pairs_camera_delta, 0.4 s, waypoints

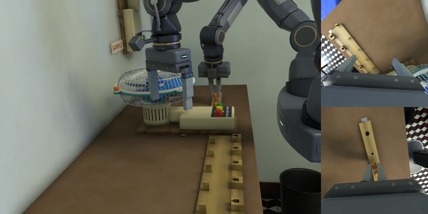R 211 -53 1244, 13 89 44, 93 5 -36, 14. L 23 -18 769, 8 95 31, -62 -20 76, 110. Base. Camera 407, -8 -95 -31

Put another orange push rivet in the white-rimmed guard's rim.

R: position x=-115 y=-92 z=-68 rotation rx=-4.1 ry=-25.8 rz=-9.1 grip=-5 | L: position x=+0 y=+0 z=+0 | base forward=+0 left=+0 turn_left=+0.0
